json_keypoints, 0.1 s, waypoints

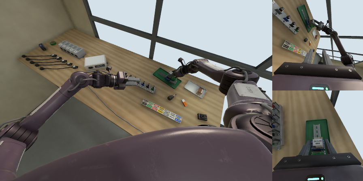R 632 -463 856, 52 33 -79, 54 -84 0, 50. L 467 -105 1067, 3 -92 -40, -12 -40 91, 32. Base. Camera 124 -19 1536, 52 -13 -85, -24 -97 0
{"right": {"points": [569.8, -502.7, 950.3, 613.3, -433.4, 855.7, 651.1, -492.7, 855.7]}, "left": {"points": [463.9, 4.7, 1115.5, 464.0, -115.6, 1090.9, 470.1, -94.9, 1043.9]}, "base": [0.0, 0.0, 0.000]}

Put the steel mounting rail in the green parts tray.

{"right": {"points": [557.9, -510.5, 988.0, 602.0, -440.5, 894.2, 639.8, -499.8, 894.0]}, "left": {"points": [464.5, 4.4, 1115.5, 463.9, -115.9, 1091.2, 470.0, -95.2, 1044.1]}, "base": [-0.6, 0.1, 0.000]}
